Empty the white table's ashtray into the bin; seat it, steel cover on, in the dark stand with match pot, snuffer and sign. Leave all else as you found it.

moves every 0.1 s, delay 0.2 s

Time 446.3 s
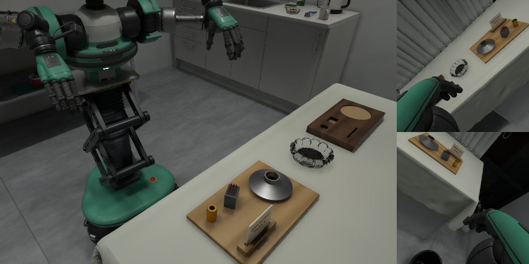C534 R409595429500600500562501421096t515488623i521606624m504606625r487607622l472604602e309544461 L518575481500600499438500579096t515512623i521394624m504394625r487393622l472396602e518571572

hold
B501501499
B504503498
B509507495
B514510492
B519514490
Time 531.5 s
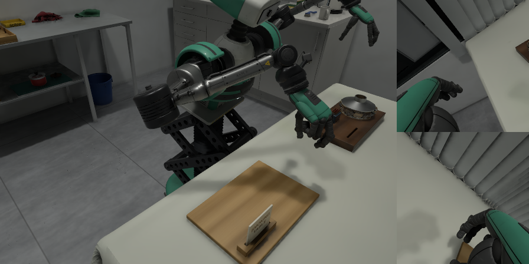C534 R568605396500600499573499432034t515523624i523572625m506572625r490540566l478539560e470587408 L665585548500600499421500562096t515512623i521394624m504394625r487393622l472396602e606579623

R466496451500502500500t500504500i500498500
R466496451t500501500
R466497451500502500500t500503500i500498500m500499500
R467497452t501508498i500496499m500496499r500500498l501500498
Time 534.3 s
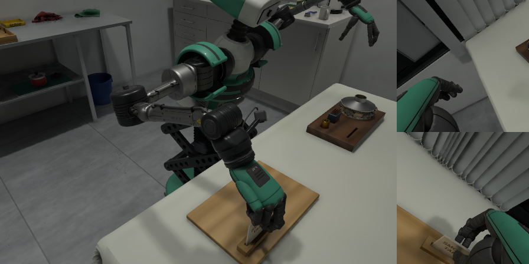C534 R533616346500600500570500429008t516538623i523560625m506561624r490541565l478539558e454591417 L665585548500600499421500562096t515512623i521394624m504394625r487393622l472396602e606579623

Rt500503500i500495500m500495500
Rt500504500i500494500m500495500
Rt500504500i500494500m500495500
Rt500500499i500498500m500499500
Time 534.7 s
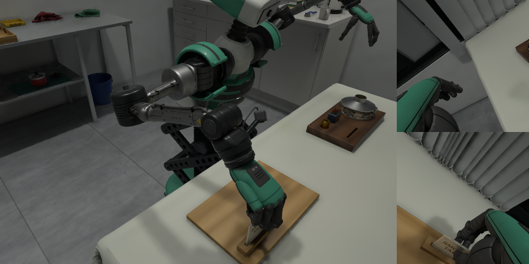C534 R533616346500600500570500429003t515538624i524556626m506556625r490540566l479539560e454591417 L665585548500600499421500562096t515512623i521394624m504394625r487393622l472396602e606579623

Rt501509497i499496498m500496498r500500499l500500499
Rt502517493i498493496m500493496r500500497l500500497
Rt503522491i497490495m499491495
Rr500500497l501500497
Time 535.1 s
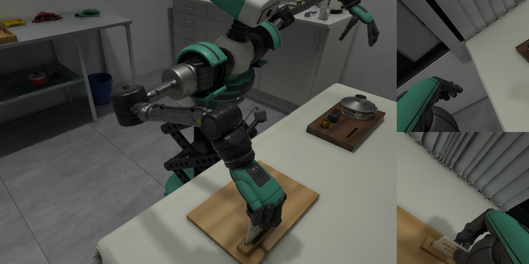C534 R533616346500600500570500429000t515539624i524554626m506554625r490540566l479539559e454591417 L665585548500600499421500562096t515512623i521394624m504394625r487393622l472396602e606579623

Ri498489496m499491495r500500497l501501498
Rr500500497l501501498
R500500500r500500497l500500498
hold
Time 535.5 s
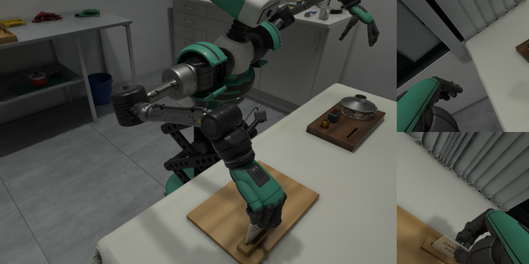C534 R533616346500600500570500429000t515540624i524554625m506554625r490540562l479540555e454591417 L665585548500600499421500562096t515512623i521394624m504394625r487393622l472396602e606579623

Rt502520492r500501497l500500498
hold
hold
R500492500r499501498l500501499
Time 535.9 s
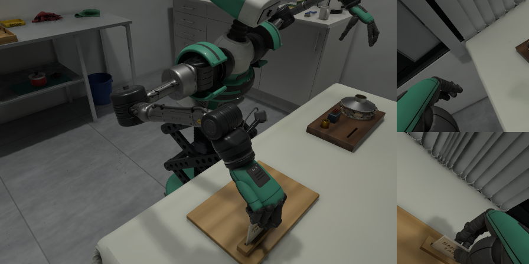C534 R533616346500600500570500429000t515540624i525553626m506554625r490541559l479540553e454591417 L665585548500600499421500562096t515512623i521394624m504394625r487393622l472396602e606579623

R500483501
R502473503
R506469507r500501499l500501499
R517473518
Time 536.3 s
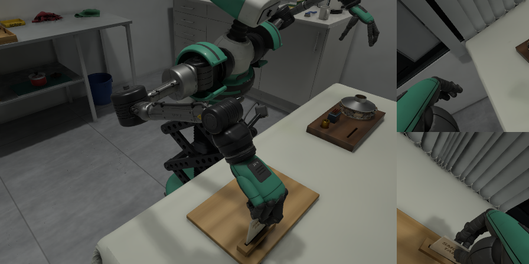C534 R533612346500600500570500429000t515540624i525553626m506554625r490542557l478541552e455591417 L665585547500600499421500562096t515512623i521394624m504394625r487393622l472396602e606579623

R529481530
R537489539
R539495542
R540500542500501500500
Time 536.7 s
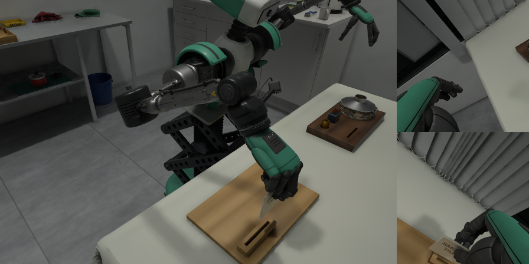C534 R541602355500600500570500428000t515540624i525553626m506554625r490542556l478542551e459590414 L665585548500600499421500562096t515512623i521394624m504394625r487393622l472396602e606579623

R540501542
R540501542
R539500542500500499500e522496489
R540501542e526493489
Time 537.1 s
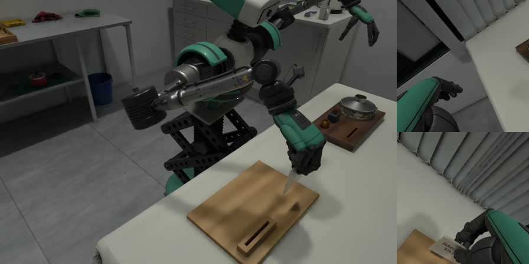C534 R558602372500600499569499428000t515540624i525553626m506554625r490542556l478542551e464589411 L665585548500600499421500562096t515512623i521394624m504394625r487393622l472396602e606579623

R540500542
R540501542499501500500
R539501542
R539501542e544491493
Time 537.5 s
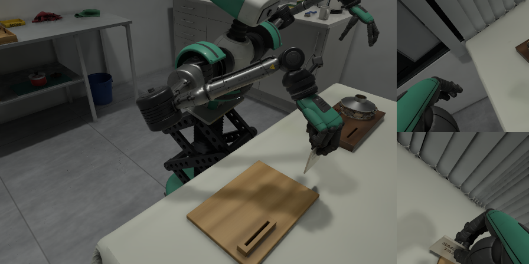C534 R574602389501600499569498427000t515540624i525553626m506554625r490542556l478542551e475587406 L665585548500600499421500562096t515512623i521394624m504394625r487393622l472396602e606579623

R539500542e544491495
R540500542e547491498
R540501541500501500500t503520492i496489495r500501500e551490502
R540500542499501500500
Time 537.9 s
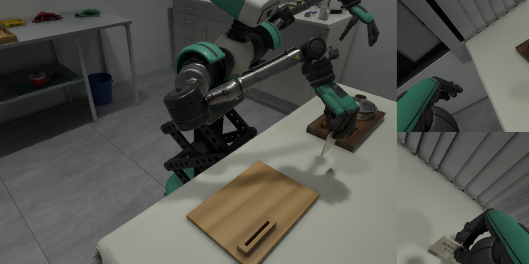C534 R591603406501600497568497427000t515540624i525553626m506554625r490542556l478542551e492584403 L665585548500600499421500562096t515512623i521394624m504394625r487393622l472396602e606579623

R539501542
R538500542
R538501540
R535502538499501499500e544493519
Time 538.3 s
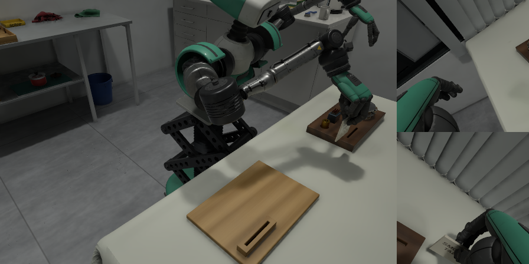C534 R607603423501600497567497426000t515540624i523553625m506554625r490543556l478542551e514580404 L665585548500600499421500562096t515512623i521394624m504394625r487393622l472396602e606580623

R532504534e538492520
R525508528
R519512521
R510516511
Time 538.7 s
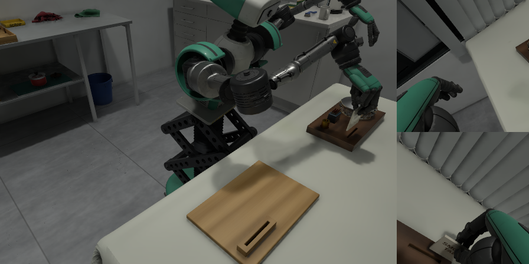C534 R622604438502600496567496426000t515540624i523553625m506554625r490543556l478542551e532577411 L665585548500600499421500562096t515512623i521394624m504394625r487393622l472396602e606579623

R504516503
R500511500
hold
hold
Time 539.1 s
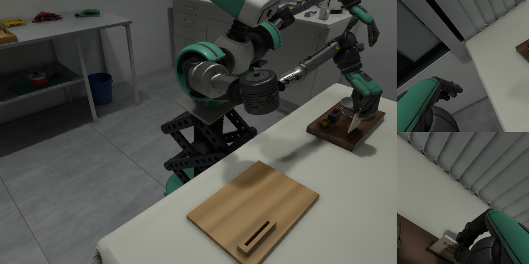C534 R626611442502600496567495426000t515540624i523553625m506554625r490543556l478542551e538579415 L665585548500600499421500562096t515512623i521394624m504394625r487393622l472396602e606579623

hold
R500500500
R500503500501498499500
R500505500501498498500
R499505500
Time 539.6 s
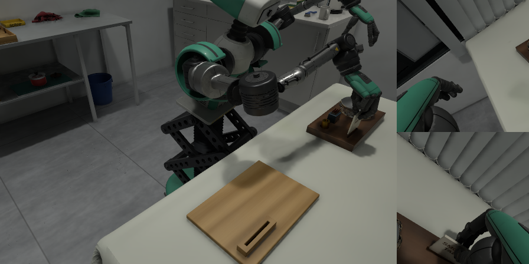C534 R626611443502600496567495426000t515540624i523553625m506554625r490543556l478542551e538580414 L665585548500600499421500562096t515512623i521394624m504394625r487393622l472396602e606579623

R499505500
R500506500
R500506500
R500505500
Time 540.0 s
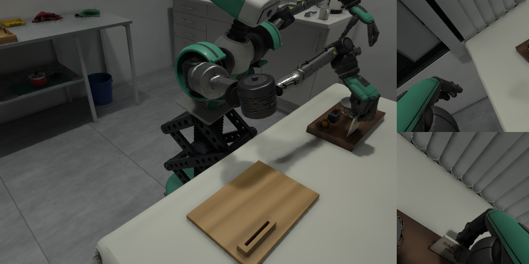C534 R626614443504600497568495427000t515540624i523553625m506554625r490543556l478542551e537582413 L665585548500600499421500562096t515512623i521394624m504394625r487393622l472396602e606579623

R500505499
R500505500
R499504500
R499502500
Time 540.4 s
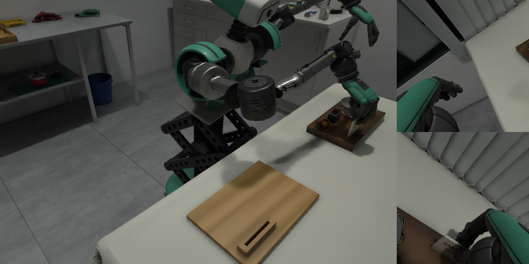C534 R626616442504600497568495427000t515540624i523553625m506554625r490543556l478542551e537583413 L665585548500600499421500562096t515512623i521394624m504394625r487393622l472396602e606579623

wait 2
Rt502512496i499493498m499495498
Rt500502500i500499500m500499500
Rt500499500i500501500m500501500
Rt500499500i499501500m500501500
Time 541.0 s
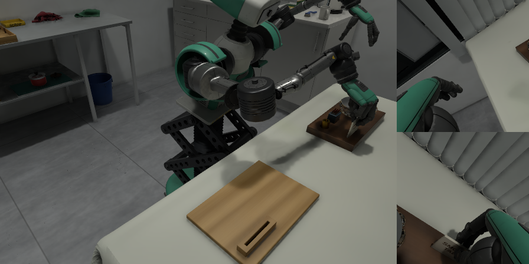C534 R626617442504600497568495427000t515540624i523554626m506554625r490543556l478542551e537583413 L665585548500600499421500562096t515512623i521394624m504394625r487393622l472396602e606579623

Rt500498499i499502499m500502499
Ri500503499m500503499
Rt500492500i500508500m500507500r500499502l500499502
Rt500488500i501512500m500512500r500497504l501497503
Rr500497505l501498505
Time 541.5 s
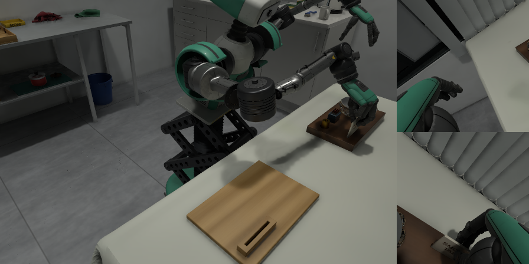C534 R626617442504600497568495427004t515537624i523556625m506557625r490543556l478542551e537583413 L665585548500600499421500562096t515512623i521394624m504394625r487393622l472396602e606579623

Rt500494500r500499506l500499503
Rr500500504l500500502
Rr500501503l500500502
Rr500500502
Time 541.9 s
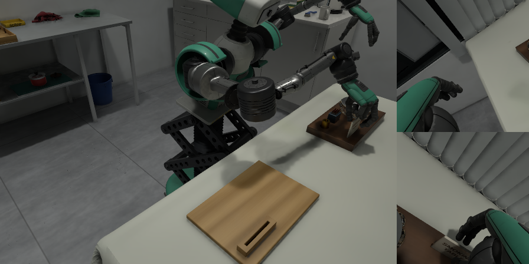C534 R626617442504600497568495427027t515526624i524568625m506568625r490540562l479539556e537583413 L665585548500600499421500562096t515512623i521394624m504394625r487393622l472396602e606579623

Rr500500502
R500499500l501500502
hold
R500496500
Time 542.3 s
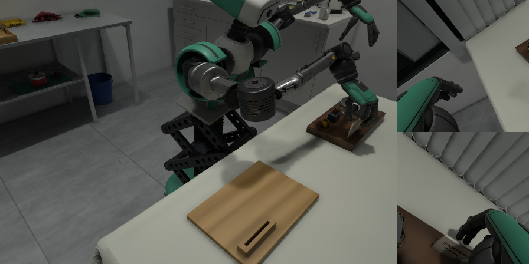C534 R626617442504600497568495427028t515525624i524568625m506569625r490540565l478539557e537583413 L665585548500600499421500562096t515512623i521394624m504394625r487393622l472396602e606579623

R500487500l500500501
R498476501500499500500e498487501
R493469503
R485466504500497500500t500495500i500506500m500505500
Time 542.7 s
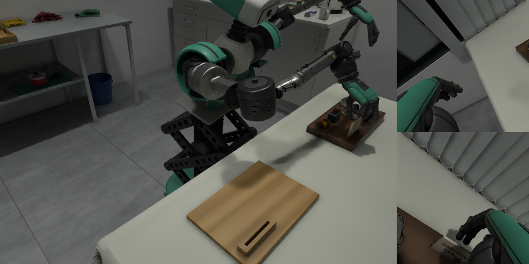C534 R626615442504600497568495427028t515525624i524568625m506569625r490540566l479539559e537583413 L665585548500600499421500562096t515512623i521394624m504394625r487393622l472396602e606579623

R474465506501493501500t500494500m500506500
R465467508502489502500t500495500
R460470509502487502500t501493500i500507500m500507500
R460472509501488502500t501496500i500504500m500504500e474490491
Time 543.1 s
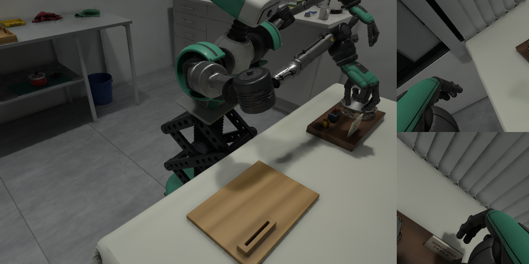C534 R620602444504600497572495430036t514521624i524572625m506572625r490540566l479539560e534577412 L665585548500600499421500562096t515512623i521394624m504394625r487393622l472396602e606579623

R463475509501490502500t500492500i500508500m500508500
R468478508501491502500t500497500i500503500m500503500
R473482507501492502500t500493500i500507500m500506500
R480486505501494502500
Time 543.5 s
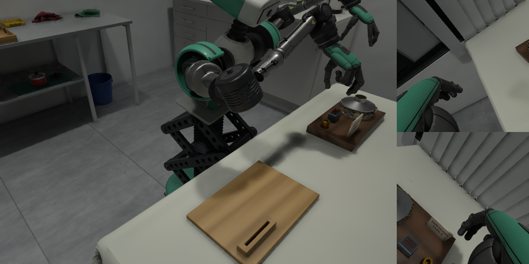C534 R604590448502600499582498443049t515515624i524579625m506579625r490540566l479539560e523573408 L665584548500600499421500562096t515512623i521394624m504394625r487393622l472396602e606579623

R489493502
R497498501
hold
hold
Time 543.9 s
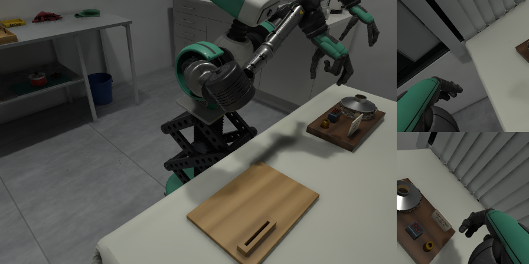C534 R596584450500600500586500450061t515509624i524585625m506585625r490540566l479539560e518572407 L665585548500600499421500562096t515512623i521394624m504394625r487393622l472396602e606579623

hold
hold
hold
hold
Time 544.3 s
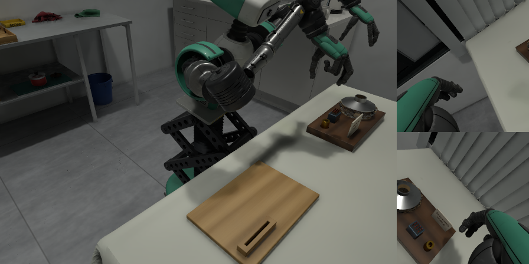C534 R596584450500600500586501450062t515508624i524585625m506585625r490540566l479539560e519572407 L665585548500600499421500562096t515512623i521394624m504394625r487393622l472396602e606579623

hold
hold
hold
hold
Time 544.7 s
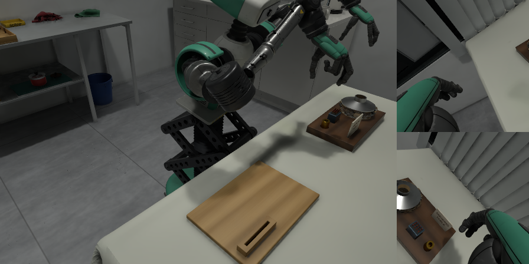C534 R596584450500600500586501450062t515508624i524585625m506585625r490540566l479539560e519572407 L665585548500600499421500562096t515512623i521394624m504394625r487393622l472396602e606579623

hold
hold
hold
hold
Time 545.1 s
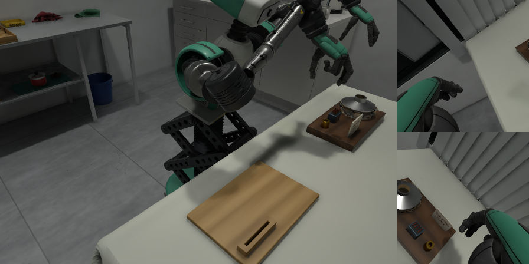C534 R596584450500600500586501450062t515508624i524585625m506585625r490540566l479539560e519572407 L665585548500600499421500562096t515512623i521394624m504394625r487393622l472396602e606579623

done
